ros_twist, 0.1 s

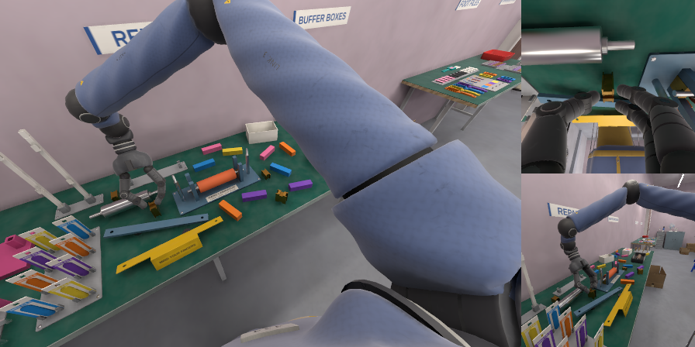R 658 176 822, -50 -7 -86, 9 -100 3, 27, tips 0 -26 177, 15 24 178, -15 23 178. Base. Camera 133 -31 1370, 66 -26 -71, -36 -93 0

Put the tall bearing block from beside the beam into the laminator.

twist: {linear: {x: 0.001, y: 0.003, z: -0.055}, angular: {x: 0.00, y: 0.00, z: 0.00}}
gripper: {position: 0.027}
thumb: {thumb_x: 0.000, thumb_y: 0.000, thumb_z: 0.000}
index: {index_x: 0.000, index_y: 0.000, index_z: 0.000}
middle: {middle_x: 0.000, middle_y: 0.000, middle_z: 0.000}
cmd_vel: {linear: {x: 0.000, y: 0.000}, angular: {z: 0.00}}
